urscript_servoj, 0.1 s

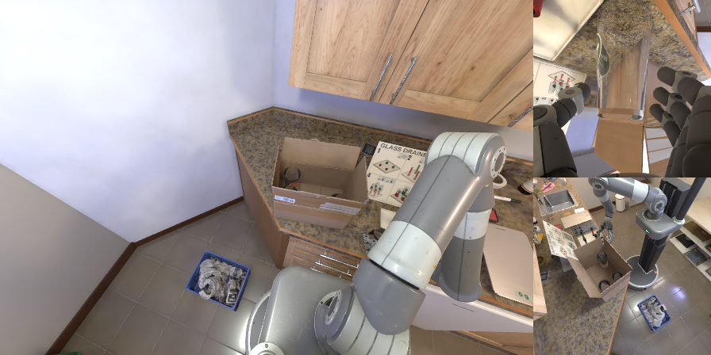R joints 17 60 -41 129 68 100 63, 424 -183 1033, 58 47 -66, -63 77 -1, 89, tips 0 -57 176, 30 55 178, 0 56 178, -30 55 178. Torso joints 989. Base. Camera 11 177 1849, 57 17 -81, 29 -96 0
servoj([0.2930, 1.0483, -0.7129, 2.2589, 1.1848, 1.7395, 1.0986])
rq_move(105)
set_thumb([0.000, -0.057, 0.176])
set_index([0.030, 0.055, 0.178])
set_middle([0.000, 0.056, 0.178])
set_ring([-0.030, 0.055, 0.178])
set_torso([0.989])
set_base([0.000, 0.000, 0.0000])

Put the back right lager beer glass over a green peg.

servoj([0.0639, 0.9199, -0.8188, 2.3174, 1.2876, 1.3830, 1.4268])
rq_move(107)
set_thumb([0.000, -0.055, 0.176])
set_index([0.030, 0.053, 0.178])
set_middle([0.000, 0.053, 0.178])
set_ring([-0.030, 0.053, 0.178])
set_base([0.000, 0.000, -0.0003])
